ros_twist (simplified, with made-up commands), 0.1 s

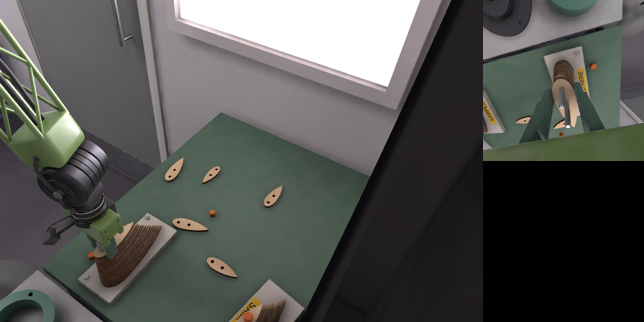R 601 -176 121, 0 0 -100, -78 62 0, 35. Camera 816 -636 827, 11 71 -70, 99 -11 4

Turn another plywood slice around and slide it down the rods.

twist: {linear: {x: 0.001, y: 0.001, z: -0.020}, angular: {x: 0.00, y: 0.00, z: 0.00}}
gripper: {position: 0.033}
